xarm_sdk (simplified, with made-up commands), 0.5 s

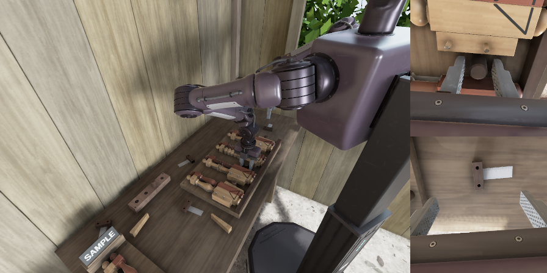R 539 -178 931, 0 1 -100, 58 -81 -1, 110. L 304 160 848, -1 0 -100, -86 -50 1, 36. Base. Camera -259 608 1546, 74 -32 -59, -43 -90 -6
right.set_servo_cartesian([539.5, -178.1, 931.1, -179.6, -0.5, 35.4])
right.set_gripper_position(850)
left.set_servo_cartesian([303.7, 160.4, 847.8, 179.6, 0.0, -59.8])
left.set_gripper_position(279)
base.move(0.0, 0.0, 0.0)

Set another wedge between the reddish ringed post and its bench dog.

right.set_servo_cartesian([539.5, -178.3, 930.8, -179.7, -0.4, 35.4])
left.set_servo_cartesian([303.8, 174.9, 904.3, 179.6, -0.1, -57.3])
left.set_gripper_position(588)
